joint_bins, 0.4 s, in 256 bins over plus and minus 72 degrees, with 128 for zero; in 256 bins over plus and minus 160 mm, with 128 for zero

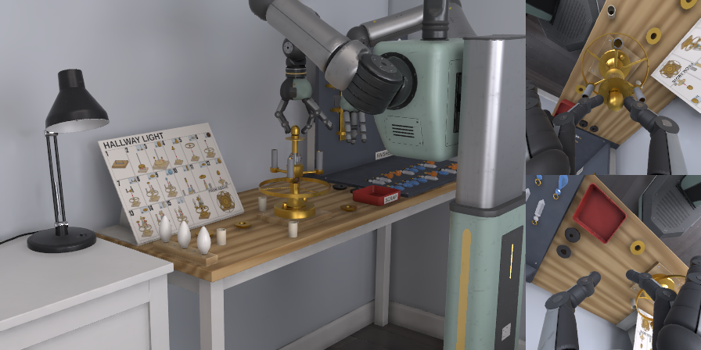R joints 131 46 -132 116 -69 20 21, 482 -277 215, 0 0 -100, -68 73 0, 37, tips 0 -28 145, 23 103 129, 0 27 146, -23 102 129. L joints 124 6 -111 94 -69 32 28, 501 -25 274, 0 -2 -100, 87 49 -1, 29, tips 0 24 145, 23 -102 129, 0 -22 147, -23 -98 133. Torso joints 696. Base. Camera -858 1639 630, 65 -73 -23, -75 -67 0

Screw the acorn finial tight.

128 128 128 128 128 128 128 75 128 128 128 128 128 128 128 128 128 128 128 128 128 128 128 127 127 128 209 58 128 128 128 128 128 128 128 128 128 128 128 128 128 128 128 128
